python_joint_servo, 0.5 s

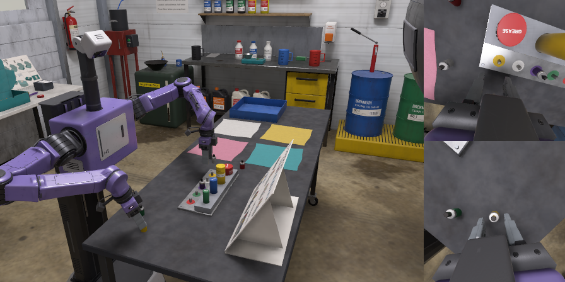R joints 138 84 32 139 -76 -71 22, 384 -233 46, 21 27 -94, 78 -63 -1, 43. L joints 116 60 61 116 -52 -95 85, 454 241 87, 0 -1 -100, 9 -100 1, 43. Torso joints 673. Base. Camera 1033 -1098 817, -35 85 -40, 93 37 -2
right.servo_j([2.407, 1.467, 0.551, 2.425, -1.327, -1.231, 0.377])
right.gripper.move(0.043)
left.servo_j([2.032, 1.047, 1.072, 2.022, -0.904, -1.658, 1.490])
left.gripper.move(0.043)
torso.move(0.673)
base.move(0.000, 0.000, 0.000)

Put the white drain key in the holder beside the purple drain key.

right.servo_j([2.355, 1.399, 0.537, 2.405, -1.399, -1.126, 0.381])
left.servo_j([2.075, 1.382, 1.037, 2.047, -0.948, -1.798, 1.226])
torso.move(0.672)
